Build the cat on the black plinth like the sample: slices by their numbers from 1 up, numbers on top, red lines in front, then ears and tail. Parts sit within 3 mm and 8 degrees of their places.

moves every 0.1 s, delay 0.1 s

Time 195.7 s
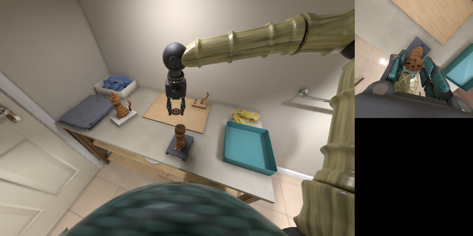C546 R500595355500600500600500497043e616515334 E504546

R510519481500522500500e509499494
R510519485499518500500
R506516490499512500500
R503511494500507500500
R501506497
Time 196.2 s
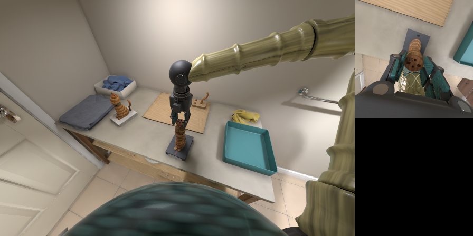C546 R505605347500600500593500464043e619514331 E504546

R500501499500501500500
hold
hold
R499500500
R500502500
R500504500
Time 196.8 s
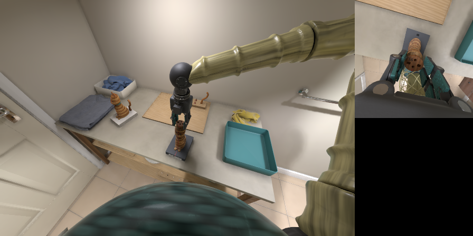C546 R505606347500600500593500462043e619514331 E504546

R500505500
R500505499
R499505499
R499505500
R500506500
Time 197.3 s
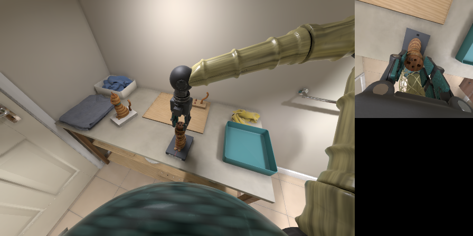C546 R505608347500600500593500462043e619514332 E504546

R500507500
R500505500
hold
hold
hold
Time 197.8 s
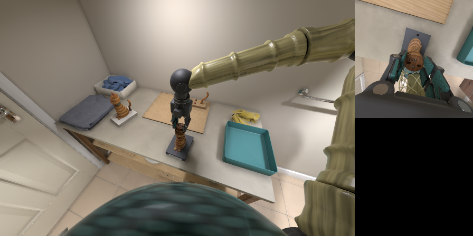C546 R505611347500600500593500462043e619516333 E504546

R499499499500500500518
hold
R500500500
R500500500
hold
R499495500
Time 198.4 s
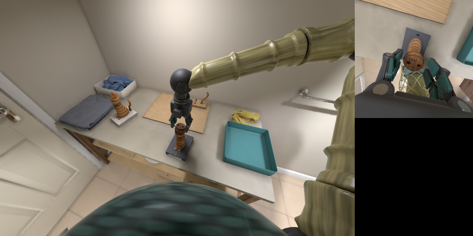C546 R505611347500600500593500462061e619515333 E504546

R500489501500499500500
R502481506500494500500
R504475514500488500500e508500495
R508475528500481500500e510507498
R511480540500476500500e510513501
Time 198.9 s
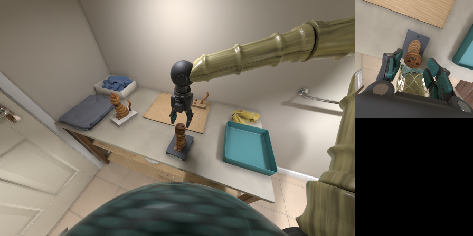C546 R506603350500600500596500471061e621514331 E504546

R514488548500474499500e508516504
R515494551500474499500e505518507
R515500552500474500500
R515504552501475500500
R515507552501476500500
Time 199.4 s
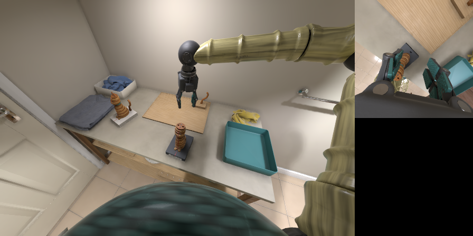C546 R513597375500600499598500518061e625523334 E504546

R514510551501476500500
R514513550501477500500e496522512
R514516550501478500500e494523513
R514520549501478500500e492523514
R513523548502479499500
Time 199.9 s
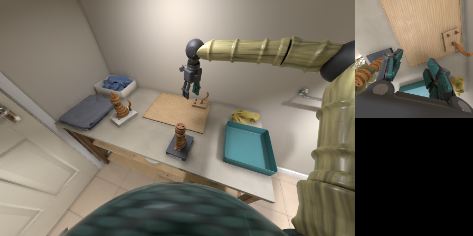C546 R521602403499600499581501559061e623534340 E504546

R512526545502480499500
R513529544501481500500
R512533542501482500500
R511537539501484500500
R509540535501486500500
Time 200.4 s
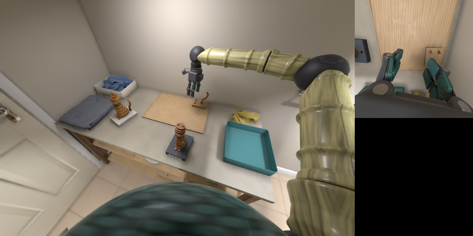C546 R528617428500600499553501585061e616547347 E504546

R508542531502487500500
R507540524502490500500
R504535517501493499500
R502525510501496499500
R500516505
